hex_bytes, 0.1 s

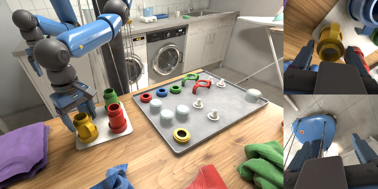R -459 277 610, 0 100 0, -100 0 -7, 94. L -223 329 331, 0 100 0, 61 0 79, 73. Base. Camera 423, -4 58 81, 100 7 0

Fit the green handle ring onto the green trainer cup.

8008008008008008000007FD7FE79F80080080039B800800800
